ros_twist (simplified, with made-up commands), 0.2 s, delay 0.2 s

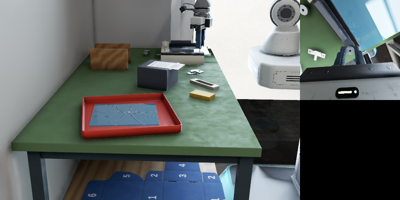R 379 -57 85, -1 0 -100, -43 -90 0, 23. Base. Camera 435 1506 402, 9 -93 -34, -99 -10 0

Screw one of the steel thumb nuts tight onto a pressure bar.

twist: {linear: {x: 0.000, y: 0.000, z: -0.025}, angular: {x: 0.00, y: 0.00, z: 0.00}}
gripper: {position: 0.017}
cmd_vel: {linear: {x: 0.000, y: 0.000}, angular: {z: 0.00}}
